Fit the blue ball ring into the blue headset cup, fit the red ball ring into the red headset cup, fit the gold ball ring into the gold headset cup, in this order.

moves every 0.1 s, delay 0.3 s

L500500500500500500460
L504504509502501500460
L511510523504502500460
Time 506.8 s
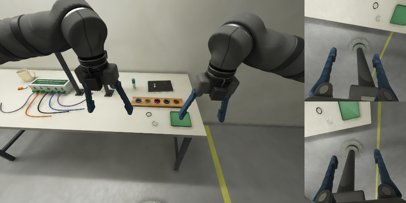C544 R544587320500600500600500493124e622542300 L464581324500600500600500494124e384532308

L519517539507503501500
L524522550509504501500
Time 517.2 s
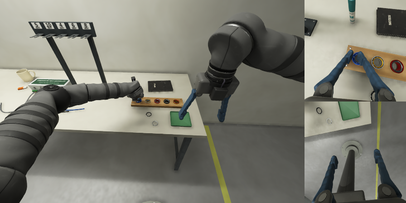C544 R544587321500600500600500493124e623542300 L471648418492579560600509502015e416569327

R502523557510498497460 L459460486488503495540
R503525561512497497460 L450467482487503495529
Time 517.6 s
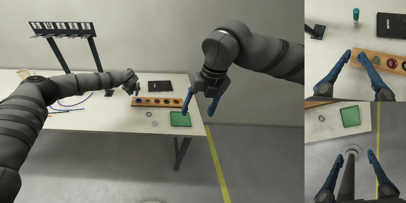C544 R545593334503600508600498495084e620543302 L463635415495585552600507498055e407559325

R502528563513498497476 L456486485490503496500
R502529562513498497500 L471492490
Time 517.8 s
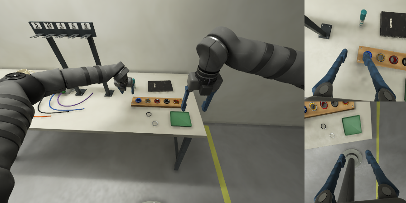C544 R545597345504599514600496497045e619545303 L454629412498589546600504496055e399556322

R502530562513497496500e486509511 L485496495
R503530561513497496500e485505511
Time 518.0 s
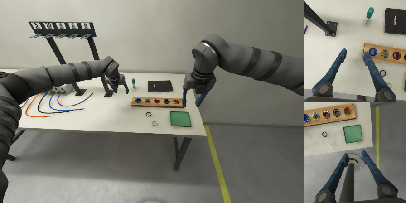C544 R546602356506598521600495497037e616548305 L446627409501592540600501494060e393554319

R503531561513497497500e484505511
R502532559512497497500e483508511
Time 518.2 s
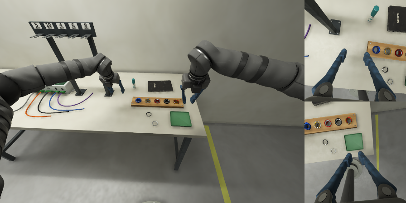C544 R546607367507596528600493498021e614550307 L442626408503592538600500493060e390553317

R502535559512497497500e481511512
R502537557513497497500e480517512
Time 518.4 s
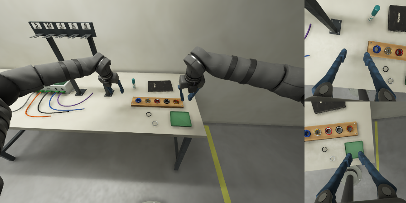C544 R546612377509593535600490499021e611550309 L442626408503592538600500493060e390553317

R502539555513497497500e479517511
R502542551513497497500e479523510
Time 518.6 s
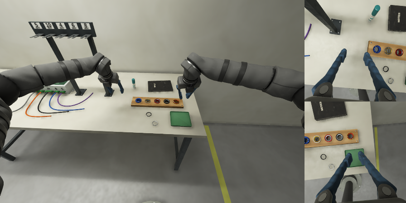C544 R547618387510591540599489501021e607552312 L442626408503593538600500493060e390553317

R501544546512497497500
R501545535511498498500
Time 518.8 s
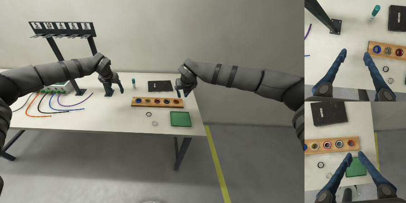C544 R547625397511588547599487501021e603555314 L442626408503593538600500493060e391553317

R501541526510498498500e486523504
R501531517e489514503
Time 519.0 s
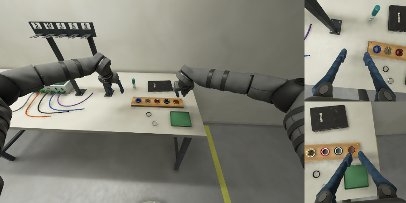C544 R548632405512584553599484502021e599559316 L442626408503593538600500493060e391553317

R500518513
R500509508
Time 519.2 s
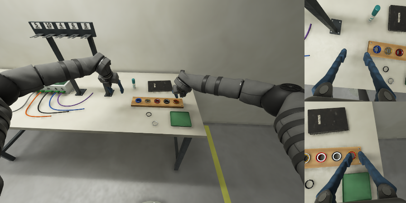C544 R548640410513581557599483502021e597564317 L442626408503593538600500493060e391553317

R500504505
R500502502
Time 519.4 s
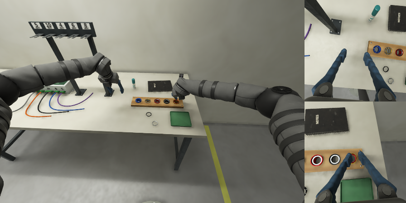C544 R548644413513579560598482502021e594565317 L442626408503593538600500493060e391553317

hold
hold
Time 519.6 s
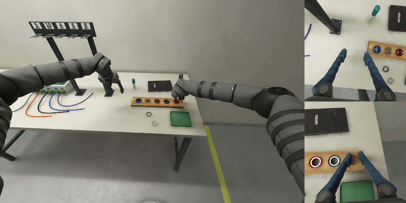C544 R548645414513579560598482502021e594566317 L442626408503593538600500493060e391553317

R500508500501500498500
R500515500501500497500
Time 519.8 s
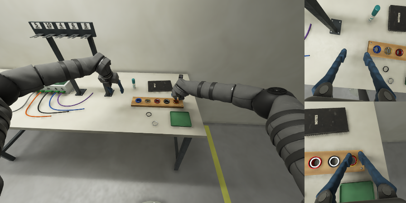C544 R548645414513579560598482502021e594566317 L442626408503593538600500493060e391553317

R499519500
R499516500
R497510499500500499500
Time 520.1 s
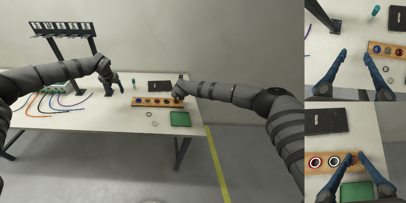C544 R548646414514579560598481502021e593567318 L442626408503593538600500493060e390553317

R495505500500500500500
R495500500500500503500
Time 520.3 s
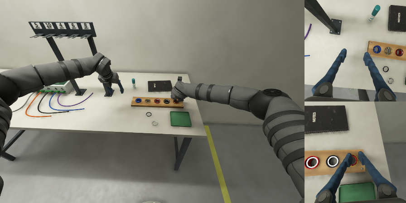C544 R548650414515578561598480502021e591569318 L442626408503593538600500493060e391553317

R495499500500500508500
R495499500500500510500
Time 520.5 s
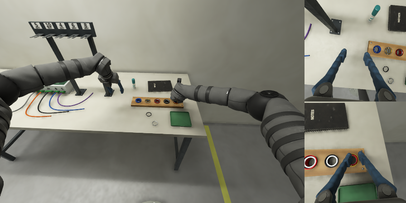C544 R547651414515578561598479502021e591570318 L442626408503593538600500493060e390553317

R495498500500500510500 L500500500
R494499499500500509500
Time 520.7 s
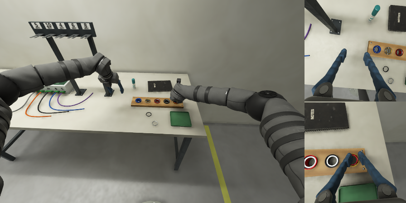C544 R547651414514578561598481502020e592570318 L442626408503593538600500493060e391553317

R493498499500499510500
R492498499500499513500
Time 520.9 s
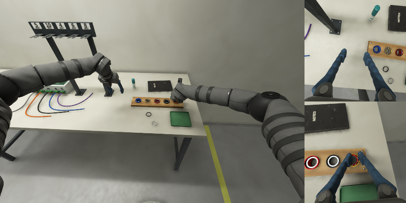C544 R547651414509579561599487502020e594571317 L442626408503593538600500493060e390553317

R493498500499499516500
R493498499499500519500 L500500500
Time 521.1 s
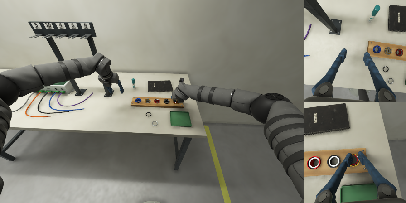C544 R546651414505579561600492502020e596571316 L442626408503593538600500493060e390553317

R494496500499500521500
R495495500500500523500
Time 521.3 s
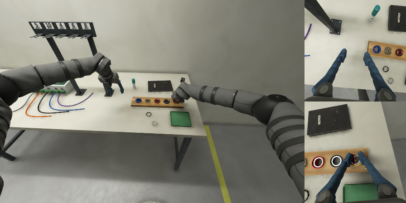C544 R545650414499580561600500502021e598573314 L442626408503593538600500493060e391553317

R497494500500500522500
R499495500500500516500
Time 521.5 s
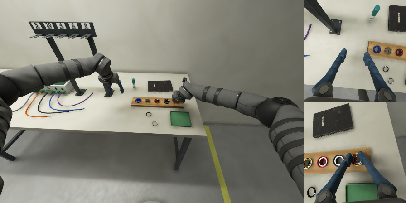C544 R544650414490580560599511502021e602575312 L442626408503593538600500493060e391553317

R500497500
hold
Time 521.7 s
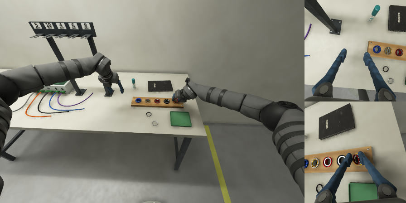C544 R543649414480578560597524502021e605577310 L442626408503592538600500493060e391553317

R500500500501500501479
hold
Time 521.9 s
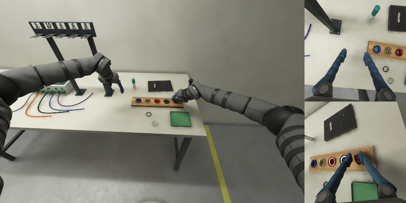C544 R543648414472576559594533501021e607578308 L442626408503592538600500493060e390553317

R500500500500500500500
hold
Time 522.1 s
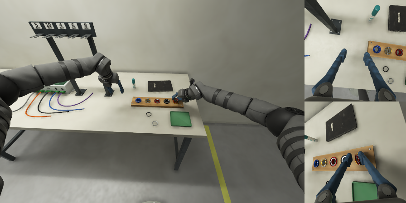C544 R543648414471575559594534502021e607579308 L442626408503593538600500493060e391553317

hold
hold
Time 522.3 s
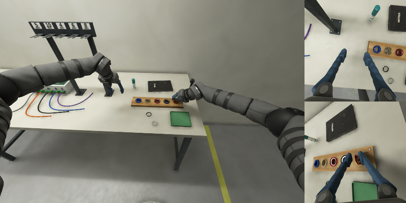C544 R543648414471575560594535502021e607579308 L442626408503593538600500493060e390553317

hold
hold
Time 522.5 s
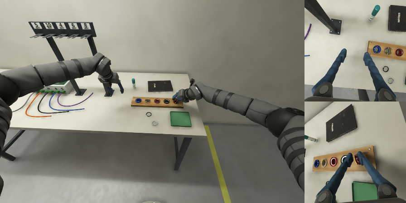C544 R543648414471575560594534502004e607579308 L442626408503593538600500493060e390553317

R500495500
R498489500
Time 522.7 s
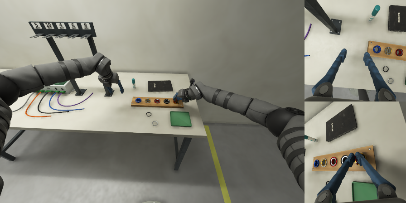C544 R543648414471575560594534502003e607579308 L442626408503593538600500493060e390553317

R488483499500499502500
R474482498500499505500
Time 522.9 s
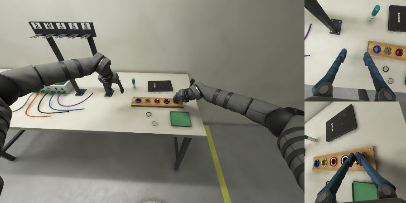C544 R543648414471575560594534502003e607579308 L442626408503593538600500493060e390553317

R458486497500498508500
R448491498500498509500
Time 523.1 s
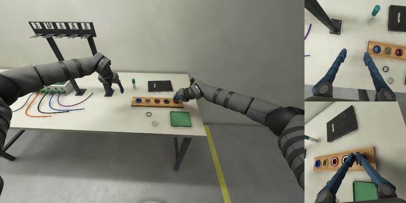C544 R542645414471575560594535502003e607577308 L442626408503593538600500493060e390553317

R443496498500498510500
R444499499500498510500
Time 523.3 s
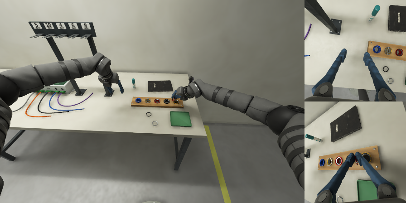C544 R535642414467574559592539503003e606577309 L442626408503593538600500493060e390553317

R449501501500498509500
R457502504500498508500
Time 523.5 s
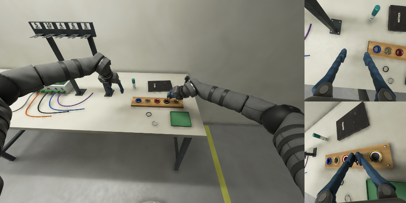C544 R526641413462572559590544504003e602579311 L442626408503593538600500493060e391553317

R471503507
R484505508500499503500
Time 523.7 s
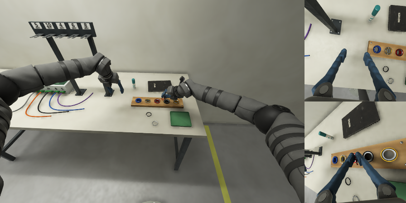C544 R516641413458570558587549505003e597581313 L442626408503593538600500493060e391553317

R493504507
R498503505
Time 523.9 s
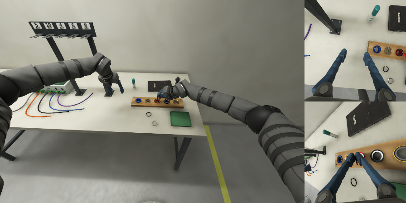C544 R510642414455568557585552505003e593582314 L442626408503593538600500493060e391553317

R499501503
hold
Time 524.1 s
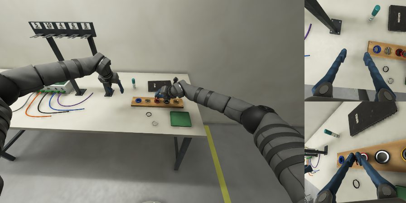C544 R508643416454568557585553506003e591583315 L442626408503593538600500493060e391553317

hold
R500500500
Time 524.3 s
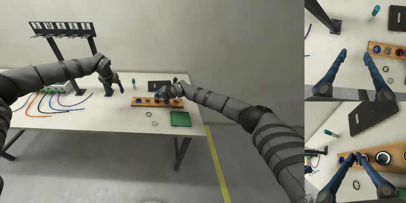C544 R508643416454568557585553506003e590583315 L442626408503593538600500493060e391553317

hold
R500501500
R501507500
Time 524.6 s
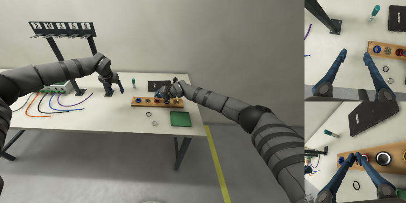C544 R508643416454567557585553506003e590583315 L442626408503593538600500493060e391553317

R502513500
R502515500
R500512500
